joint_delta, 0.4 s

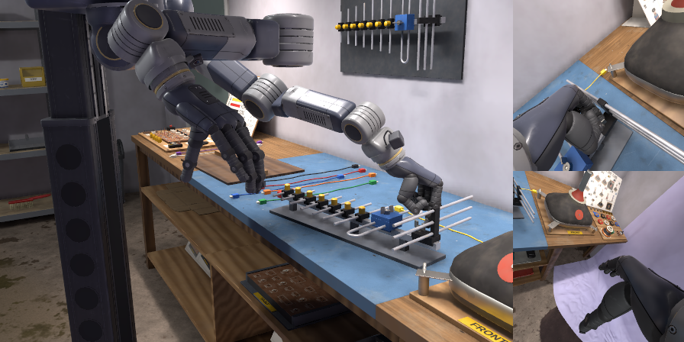R joints 5 88 86 124 -55 -105 -103, 292 -461 263, 0 0 -100, 94 -34 -1, 96, tips 15 -12 123, 21 106 124, 4 106 125, -13 107 122, -28 104 102. L joints -30 65 -40 20 6 -53 71, 652 -156 85, 4 -20 -98, -98 -21 0, 0, tips 21 -44 80, 17 -51 125, 6 -44 75, -10 -40 66, -23 -39 59. Torso joints 581. Base. Camera 412 -1166 452, -9 96 -24, 100 9 -4

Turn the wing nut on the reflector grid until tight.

R500500499501499499499500 L522460491591485455516500t500500500i501505499m500500500r500500501l500500500 B500500500
